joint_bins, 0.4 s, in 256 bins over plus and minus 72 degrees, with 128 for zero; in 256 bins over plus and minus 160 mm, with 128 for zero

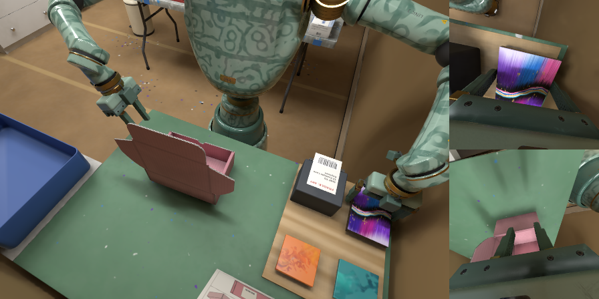R joints 83 49 -88 107 115 -79 -15, 450 -148 950, -2 38 -92, -100 -6 0, 40. L joints 50 83 -69 91 105 -77 28, 377 539 853, 0 0 -100, 4 100 0, 110. Torso joints 346. Base. Camera 779 269 1474, -53 -23 -81, -42 91 1

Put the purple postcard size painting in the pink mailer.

128 128 128 128 128 128 128 93 128 128 128 127 128 128 128 220 128 128 128 128
